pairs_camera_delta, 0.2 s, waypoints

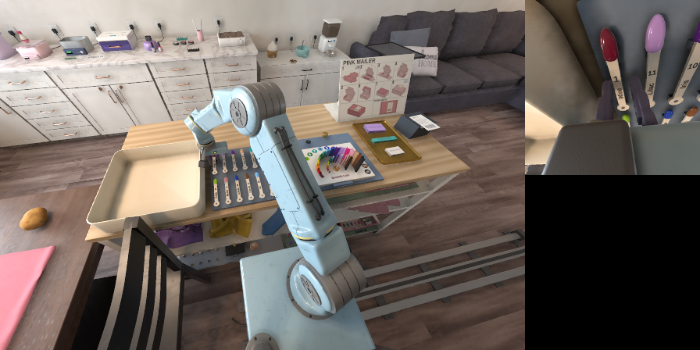R -219 -59 781, 0 62 78, 98 -16 13, 22. Camera 608, 0 -62 -78

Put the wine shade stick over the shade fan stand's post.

position x=+0 y=+1 z=+1 grip=-22
